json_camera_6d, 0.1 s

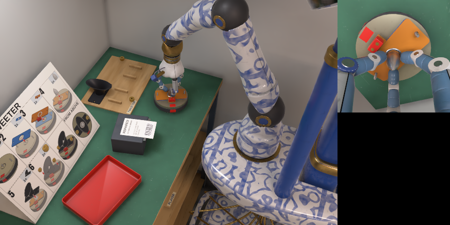R 9 -88 1517, -1 68 73, -29 -70 65, 25, tips 0 -21 147, 17 10 146, -18 10 147. Base. Camera 1946, 1 -67 -74
{"arm": {"position": [0.009, -0.088, 1.517], "rotation": [-0.958, 0.200, -0.205, -0.286, -0.703, 0.651], "gripper": 0.025, "thumb": [0.000, -0.021, 0.147], "index": [0.017, 0.010, 0.146], "middle": [-0.018, 0.010, 0.147]}, "base": [0.000, 0.000, 0.000]}

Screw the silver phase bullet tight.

{"arm": {"position": [0.008, -0.087, 1.516], "rotation": [-0.674, 0.532, -0.513, -0.739, -0.501, 0.451], "gripper": 0.025, "thumb": [0.000, -0.020, 0.147], "index": [0.017, 0.010, 0.146], "middle": [-0.018, 0.010, 0.146]}, "base": [0.000, 0.000, 0.000]}
